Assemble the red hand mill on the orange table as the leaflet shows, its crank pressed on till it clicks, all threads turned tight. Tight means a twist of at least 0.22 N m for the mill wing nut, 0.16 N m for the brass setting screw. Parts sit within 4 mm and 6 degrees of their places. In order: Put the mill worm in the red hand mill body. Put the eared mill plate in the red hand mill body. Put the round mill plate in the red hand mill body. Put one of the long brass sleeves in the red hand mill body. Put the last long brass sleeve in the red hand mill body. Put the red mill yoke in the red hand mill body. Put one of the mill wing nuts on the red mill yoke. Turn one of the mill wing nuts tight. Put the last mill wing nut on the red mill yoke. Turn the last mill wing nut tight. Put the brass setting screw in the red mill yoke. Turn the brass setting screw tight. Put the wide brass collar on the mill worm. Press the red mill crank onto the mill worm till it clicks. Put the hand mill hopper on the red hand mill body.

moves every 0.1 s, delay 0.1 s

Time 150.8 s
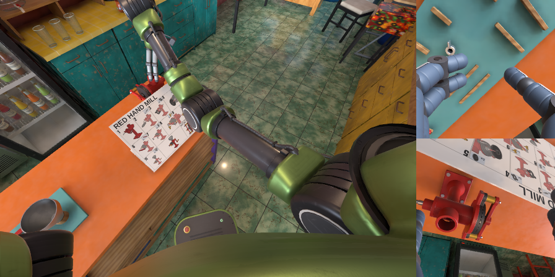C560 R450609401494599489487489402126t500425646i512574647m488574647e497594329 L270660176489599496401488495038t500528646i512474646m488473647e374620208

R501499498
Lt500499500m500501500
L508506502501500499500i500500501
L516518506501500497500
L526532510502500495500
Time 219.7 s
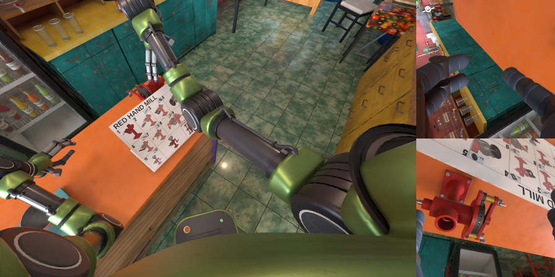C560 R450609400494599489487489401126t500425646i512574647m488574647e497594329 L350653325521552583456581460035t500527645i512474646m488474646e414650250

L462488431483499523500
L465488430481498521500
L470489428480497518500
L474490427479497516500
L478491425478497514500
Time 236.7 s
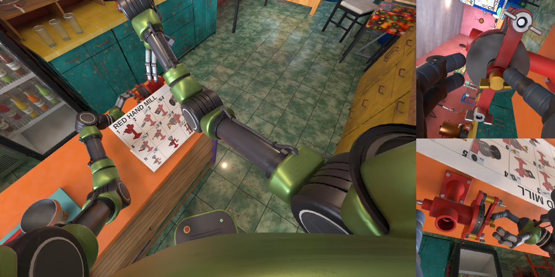C560 R449609400494599489487489401126t500425646i512574647m488574647e496594329 L409651396558491581529595490041t500529646i512471647m488470646e415640280

L506500498485501482500t500502500
L518496490485501483500
L521494488485501483500t500499500
L514495492485501483500
L506499497485502482500
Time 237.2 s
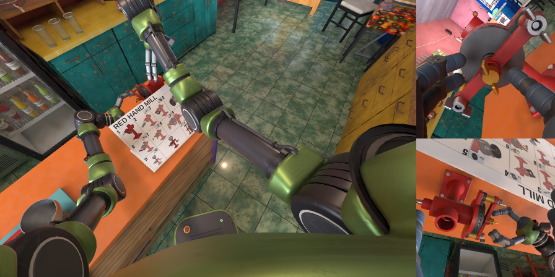C560 R449609400494599489487489401126t500425646i512574647m488574647e497594328 L412651395557495582552580469043t500531646i512471647m488470646e415639280

L500502501485502482500
L498503502485502482500
L499503502485501482500
L499503501485501483500
L500503501485501483500
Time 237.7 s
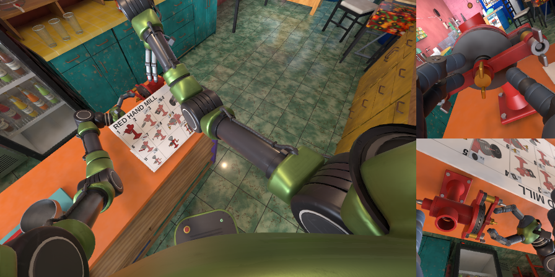C560 R449609400494599489487489401126t500425646i512574647m488574647e497594328 L412653395558498582569554452042t500530646i512471647m488470646e412635285

L500503501486501484500
L500502500490501488500
hold
hold
hold
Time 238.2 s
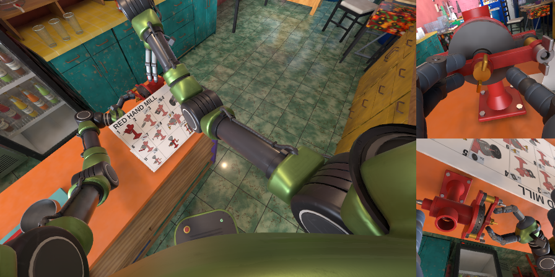C560 R449609400494599489487489401126t500425646i512574647m488574647e497594328 L411654396559500581576533444042t500530646i512471647m488470646e410631288

hold
L502499499503500504500t500494500i500506500m500504501
L502499500506500508500
L502498500508500511500t500494499i500506499m500504500
L501498499508500512500t500494500i500506500m500505500
L501498499506500509500t500494500i500505500m500506500
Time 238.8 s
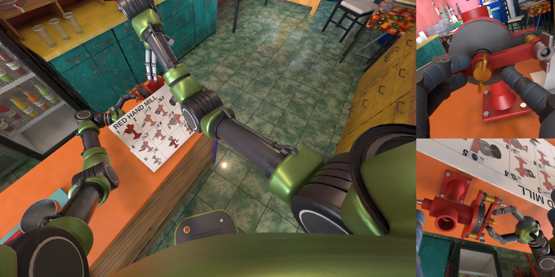C560 R449609400494599489487489401126t500425646i512574647m488574647e497594328 L411654396559500581573543447031t500524646i512477647m488474647e410632287

Lt500495500i500505500
Lt500494500i500505500m500505500
L502499499t500494500i500505500m500506500
Lt500495500i500505500m500506500
Lt500494500i500505500m500506500
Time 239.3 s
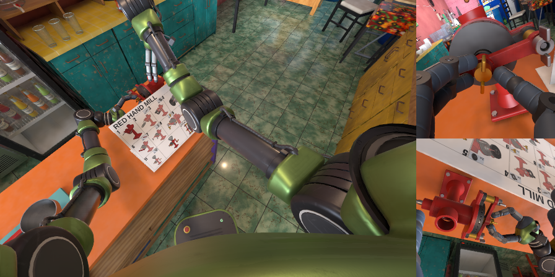C560 R449609400494599489487489401126t500425646i512574647m488574647e497594328 L411654396559500581570549449014t500515646i512485647m488482647e411633287

Lt500494500i500505500m500506500
Lt500491496i500507497m500507497
Lt500475485i500521490m500521490
Lt500462470i500533480m500533480
Lt500459466i500537477m500537477
Lt500459467i500537476m500538476
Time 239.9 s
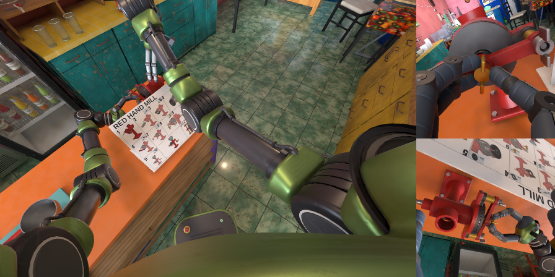C560 R449609400494599489487489401126t500425646i512574647m488574647e497594328 L411654396558500581571549450009t500511645i512487647m488485647e411633286

hold
L501499499503501506500t500460468
L501499499511501517500
L501499499518501527500
L501499499521502533500
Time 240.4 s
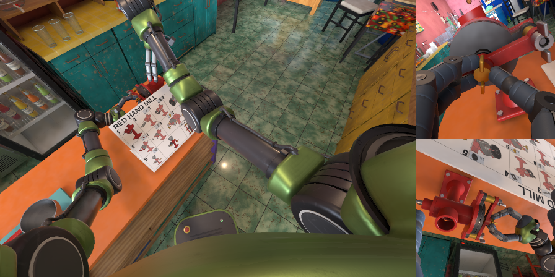C560 R449609400494599489487489401126t500425646i512574647m488574647e497594328 L411654396557499582563564456008t500510644i512485647m488485647e413636284

L501498498523502534500t500461470i500540475
L502498498523502535500
L503497497519502529500i500542473m500535477
L504496497512502519500
Li500544471m500521488
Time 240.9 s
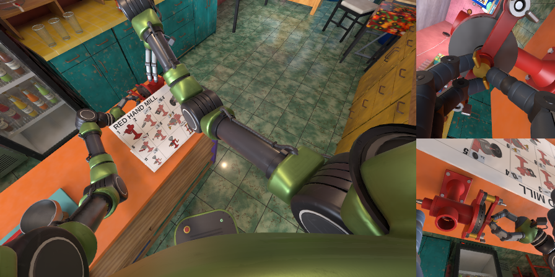C560 R450609399494599489487488402126t500425646i512574647m488574647e497594327 L411655396558500582529594480002t500509643i512483648m488497642e417640278

L505496496
Li500545470m500518490
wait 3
Lt500470480i500537479m500514493
Lt500489495i500514495m500505498
Lt500501500i500499500m500499500
Lt500502500i500498500m500498500
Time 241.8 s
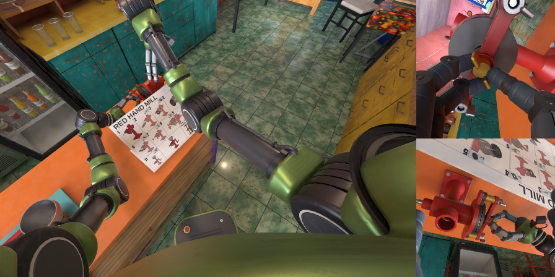C560 R450609399494599489487489402126t500425646i512574647m488574647e498594327 L411655396558500582527594481005t500511644i512482648m488496643e418640278

Lt500503500i500496500m500497500
Lt500503500i500496500m500496500
Lt500513500i500490498m500482502
Lt500517501i500490498m500473503
Lt500513501i500494499m500471503
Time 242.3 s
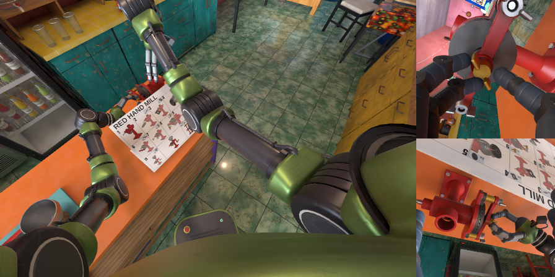C560 R450609400494599489487489401126t500425646i512574647m488574647e497594328 L411654396559500581526595481030t500523644i512473647m488481645e417640279

Lm500485502
Lm500498501
Lm500504501
hold
Lm500503500
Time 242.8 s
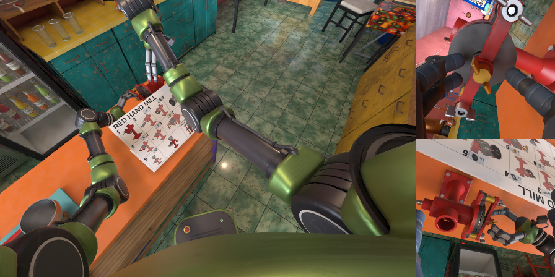C560 R449609400494599489487489401126t500425646i512574647m488574647e497594328 L411654396559500581526595481042t500529645i512471647m488470647e417640279

hold
hold
hold
L497496501
L493493502
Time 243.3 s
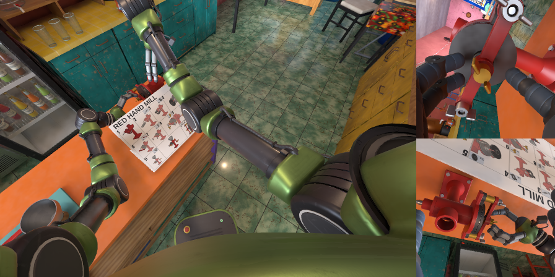C560 R449609400494599489487489401126t500425646i512574647m488574647e497594328 L411654396559500581526595481042t500529645i512471647m488471647e417640279

L492491502
L493492502
L495494502
L497494502
L498495501
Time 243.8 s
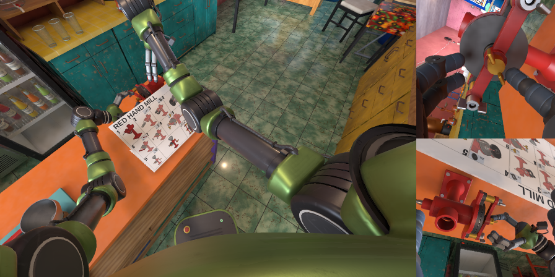C560 R449609400494599489487489401126t500425646i512574647m488574647e497594328 L407651398559500581526595481042t500530645i512471647m488471647e415638281

L498495501
hold
Lt500499500
hold
Lt500497500
Lt500496500
hold
L500497500t500495500
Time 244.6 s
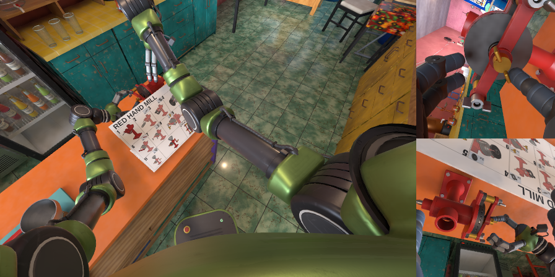C560 R449609400494599489487489401126t500425646i512574647m488574647e497594328 L407651398559500581526594480045t500532646i512471647m488471647e414637282

L500496501t500495499
L500494502
L500493502t500494499
L500493502t500493499
Lt500492499
Lt500490499
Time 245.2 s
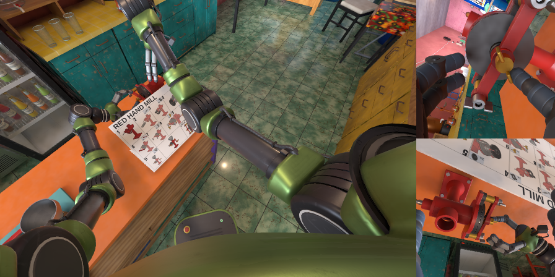C560 R449609400494599489487489401126t500425646i512574647m488574647e497594328 L407650398559501581526594480047t500534646i512471647m488471647e414637282

Lt500489498
Lt500488498
hold
L500495500t500493498i500495500m500494500
L503500493t500503499i500486500m500486500
L505506484502500501500t500514500i500479500m500478500
L506506475505503505500t500525500i500474500m500474500
L504501471509506510500t500532499i500473499m500473499
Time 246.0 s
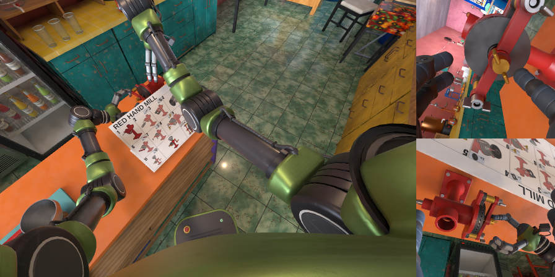C560 R449609400494599489487489401126t500425646i512574647m488574647e497594328 L407651394560500580525595482080t500547646i512450648m488450647e415640279

L501487473514511516500t500526500i500476499m500476499
L500475476519515521500t500517499
L501465479521519525500
L503462480522520526500i500498500
L505461480523520527500
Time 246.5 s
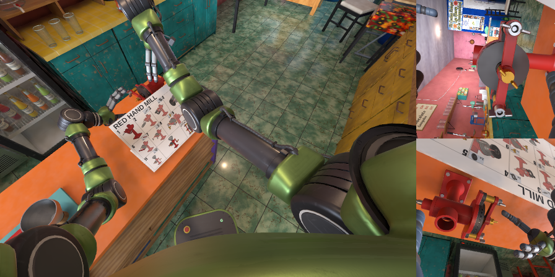C560 R449609400494599489487489401126t500425646i512574647m488574647e497594328 L408642384575501566494600506126t500575645i512426647m488426646e415641276

L508461479523520527500
L511462478523520527500
L514463478522520527500
L516464478522521526500
L518465477522521526500
